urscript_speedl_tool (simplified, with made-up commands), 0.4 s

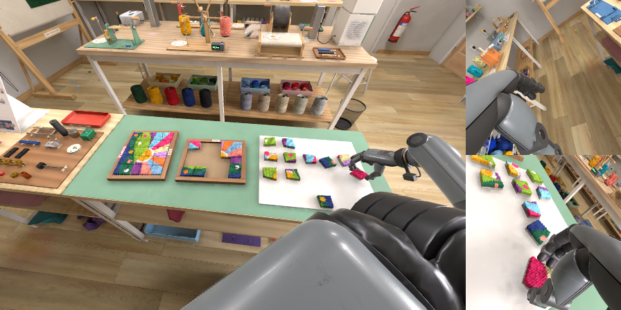R 504 579 393, 0 100 -1, -57 1 82, 42, tips 17 16 124, 26 75 124, 6 75 125, -13 40 61. L -633 323 46, 0 100 -1, 99 1 15, 96, tips 17 13 122, 29 -106 123, 6 -107 125, -18 -107 121. Base. Head -31 50. Camera 632, 0 77 64, 100 0 0

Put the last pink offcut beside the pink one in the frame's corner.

right: speedl(in_tool([0.150, 0.176, -0.027, 0.01, -0.01, 0.26]), a=5)
right: rq_move(181)
right: set_thumb([0.000, 0.000, 0.000])
right: set_index([0.000, 0.000, 0.000])
right: set_middle([0.000, 0.000, 0.000])
right: set_ring([0.000, 0.003, -0.004])
left: speedl(in_tool([0.000, 0.000, 0.000, 0.00, 0.00, 0.00]), a=5)
left: rq_move(0)
left: set_thumb([0.000, 0.000, 0.000])
left: set_index([0.000, 0.000, 0.000])
left: set_middle([0.000, 0.000, 0.000])
left: set_ring([0.000, 0.000, 0.000])
set_base([0.000, 0.000, 0.000])
set_head([0.00, 0.00])
